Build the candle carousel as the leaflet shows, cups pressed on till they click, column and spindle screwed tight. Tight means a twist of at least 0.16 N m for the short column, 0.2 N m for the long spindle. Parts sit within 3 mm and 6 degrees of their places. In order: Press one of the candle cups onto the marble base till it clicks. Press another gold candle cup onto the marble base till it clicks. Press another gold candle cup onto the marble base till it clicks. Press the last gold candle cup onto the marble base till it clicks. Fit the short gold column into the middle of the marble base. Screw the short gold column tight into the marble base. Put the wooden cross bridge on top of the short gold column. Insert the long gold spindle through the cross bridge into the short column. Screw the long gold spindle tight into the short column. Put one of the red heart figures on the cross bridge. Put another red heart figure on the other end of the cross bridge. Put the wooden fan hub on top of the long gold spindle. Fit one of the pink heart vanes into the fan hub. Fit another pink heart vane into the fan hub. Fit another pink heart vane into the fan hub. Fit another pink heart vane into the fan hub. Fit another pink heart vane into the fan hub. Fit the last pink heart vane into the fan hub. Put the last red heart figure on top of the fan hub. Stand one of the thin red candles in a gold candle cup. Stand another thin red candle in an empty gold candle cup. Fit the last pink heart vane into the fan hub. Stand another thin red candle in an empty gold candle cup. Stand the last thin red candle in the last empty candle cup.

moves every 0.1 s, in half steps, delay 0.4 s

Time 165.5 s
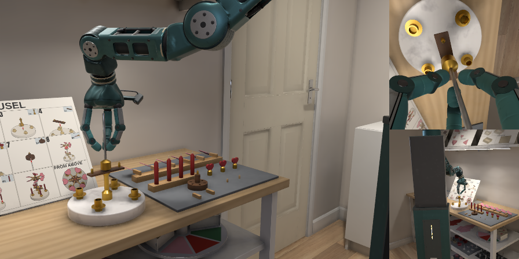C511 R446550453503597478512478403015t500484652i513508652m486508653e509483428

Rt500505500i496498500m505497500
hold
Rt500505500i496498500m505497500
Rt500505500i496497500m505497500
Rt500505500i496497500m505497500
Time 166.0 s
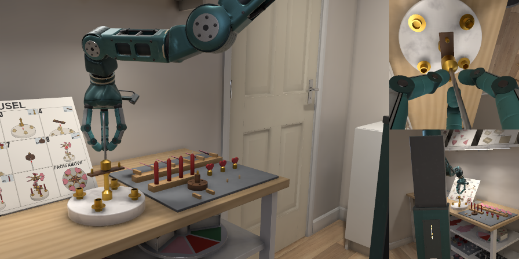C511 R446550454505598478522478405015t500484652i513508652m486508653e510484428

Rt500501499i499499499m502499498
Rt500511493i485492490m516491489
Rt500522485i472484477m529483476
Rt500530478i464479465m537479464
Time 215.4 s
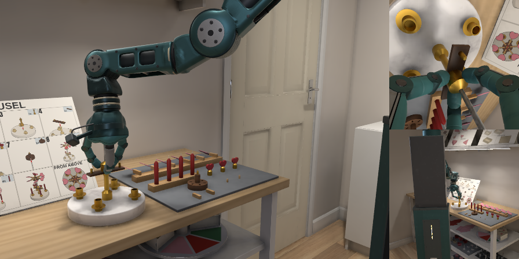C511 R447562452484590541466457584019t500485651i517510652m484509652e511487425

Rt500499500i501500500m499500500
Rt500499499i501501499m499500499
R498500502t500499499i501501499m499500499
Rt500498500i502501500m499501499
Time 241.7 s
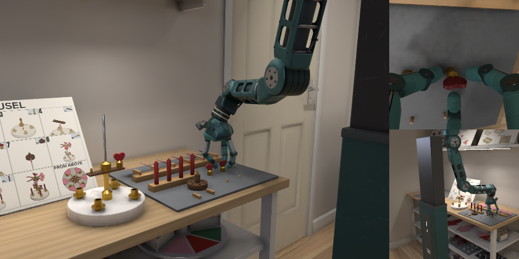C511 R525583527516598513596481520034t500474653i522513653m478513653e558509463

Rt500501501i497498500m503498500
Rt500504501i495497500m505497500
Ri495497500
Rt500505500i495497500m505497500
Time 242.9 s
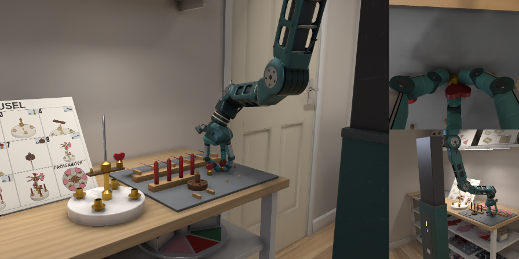C511 R525585527515598514596482520014t500485653i513508654m486508654e558509464

R502500500t500509496i486492493m513493494
R502490500
R500478500
R500468500
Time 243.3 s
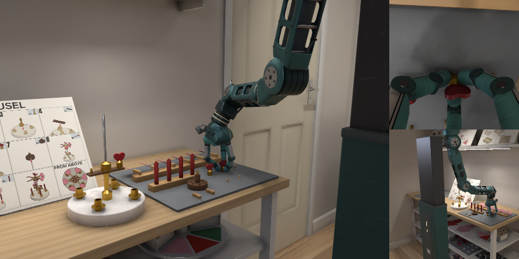C511 R525586527515598514596482520012t500486652i512507653m487507653e558509464

R500466500
R500478500
R500492500
hold
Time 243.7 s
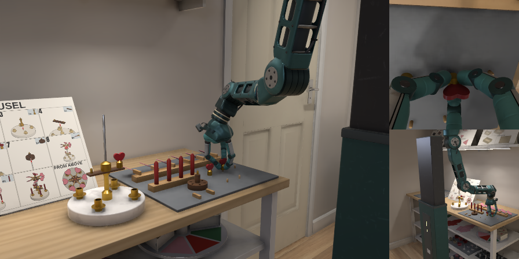C511 R525584527516598514596482520011t500487652i511507653m488507653e558509463

hold
R478484499502504500500
R454466498504510503500
R427452490505514505500
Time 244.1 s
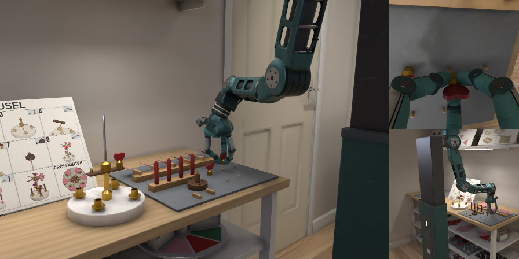C511 R526579527516598514596482520011t500487652i511507653m488507653e558509462

R412448482505514507500
R397450468501512506500
R393456457497510506500
R394464447493506505500
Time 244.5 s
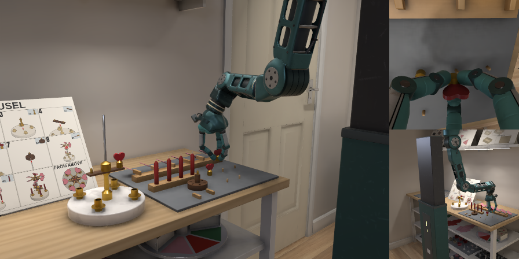C511 R519574526515598515597482515011t500487652i511507653m488507653e557509462

R395468441491504505500
R397472438491504505500
R396474434491504505500
R398476430490506503500
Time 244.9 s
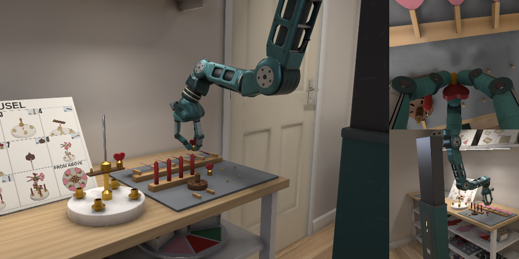C511 R498565519513598514599486507011t500487652i511507653m488507653e552508462

R399478428490506503500
R399480428490506503500
R401482426490508503500
R401482422490510503500
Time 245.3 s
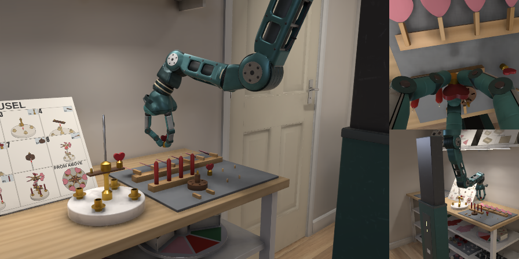C511 R479559507511599508599489505011t500487652i511507653m488507653e542506462

R406484419492510501500
R409486415494508501500
R413488410494504501500
R430492402498494500500
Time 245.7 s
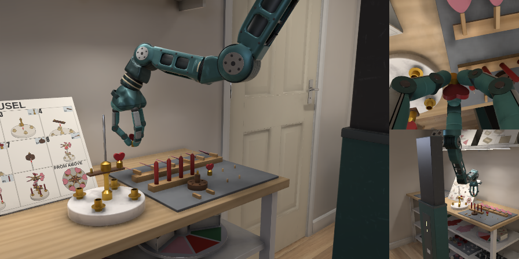C511 R457555491510599500599490501011t500487652i511507653m488507653e528500462

R450496394502480498500
R478500392506470499500
R501506401508466499500
R522514428510468499500
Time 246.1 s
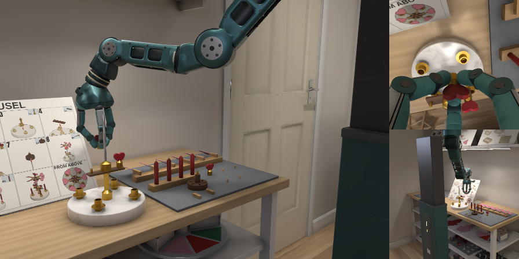C511 R436552470510599494599489496010t500487652i511507653m488507653e514492458

R530516458508476499500
R522512483504488499500
R507504495
hold
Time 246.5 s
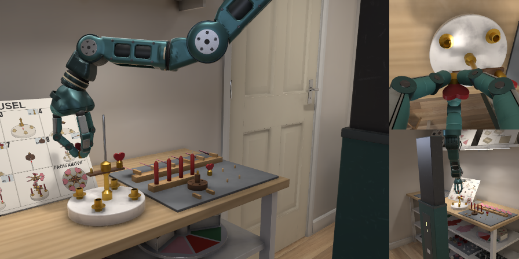C511 R432553451512599500598488514011t500487652i511507653m488507653e508489448

hold
hold
R511506508498500500500
R518514515
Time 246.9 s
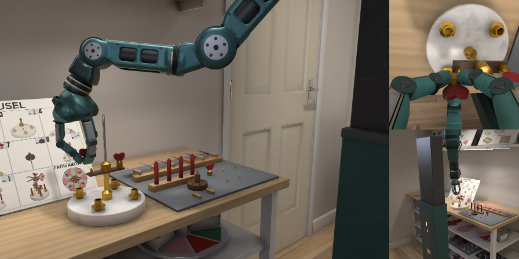C511 R436555445513599506596486524010t500487652i511507653m488507653e512492445

R516518514498502500500
R505518505
R500516500
R500514500
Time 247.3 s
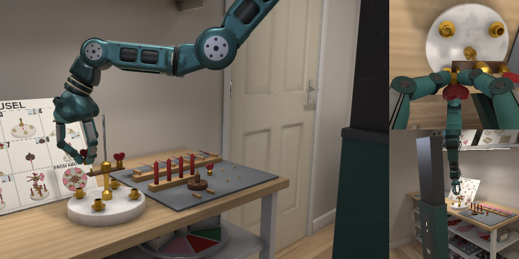C511 R438556446513599505596486524010t500487652i511507653m488507653e513493445

R500508500
Ri488493494m512492493
hold
hold
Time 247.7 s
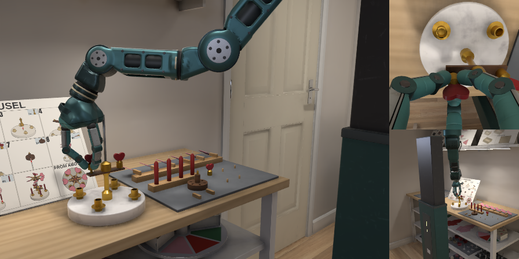C511 R439559447513599504596486524010t500487652i511507653m488507653e514494446

Rt500507496i490494494m510493494
Rt500506497i491495495m508494495
R500504500m508494495
R500510500m508494495
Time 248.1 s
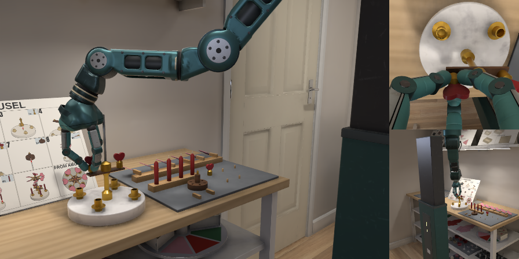C511 R439560447513599504596486524011t500487652i512507653m488507653e514494446

R500510500m508494495
Rm508494496
hold
hold
Rt500504498i494496497m506495497
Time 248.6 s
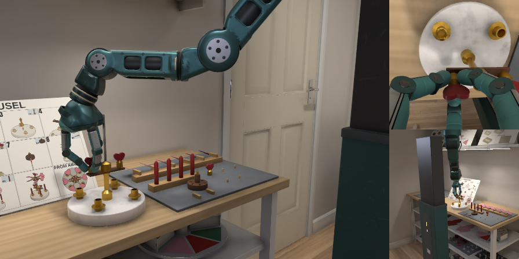C511 R439561447513599505596486524011t500487652i512507653m488507653e514494446

Rt500501499i498499499m502499499
Rt500499500i501500500m499500500
Rt500499500i501501500m499501500
Rt500498500i501501500m498501500
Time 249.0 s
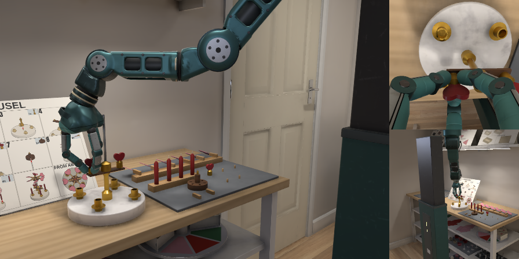C511 R439562447513599505596487524011t500486652i512507653m487507653e514494446

Rt500497500i502501500m498501500
Rt500494500i506504499m495503499
Rt500493500i507504499m495503499
hold
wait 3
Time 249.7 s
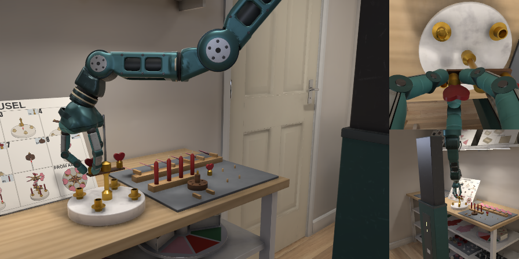C511 R439562447513599504596486524019t500482652i515509653m484509653e514494446

hold
R500498500
R500494500
R500478500
R500460500
R500450500
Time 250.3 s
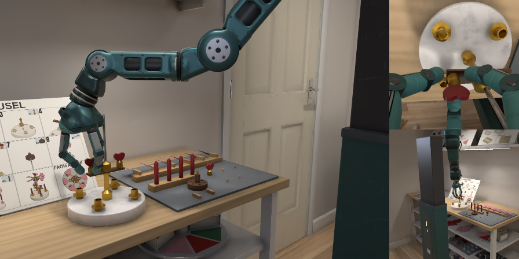C511 R439562447513599504596486524030t500477652i521512652m480511652e514494446

R502454500
R502472500
hold
hold
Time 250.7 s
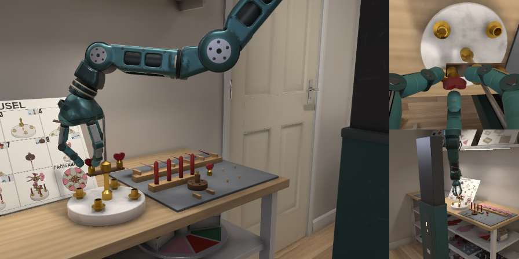C511 R439556447512599504596487524030t500477652i521512652m480511652e514494446

R496500497t500499500i501500500m499501500
R482492485t500498500i501501500m498501500
R469480476500498502500
R470452480498494512500
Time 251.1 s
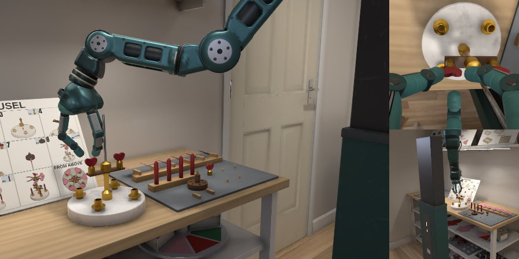C511 R439551447513599504596487524030t500477652i521512652m480511652e515494446

R483424492499490522500
R508404513498490528500
R534398533496492532500
R562416549494496527500
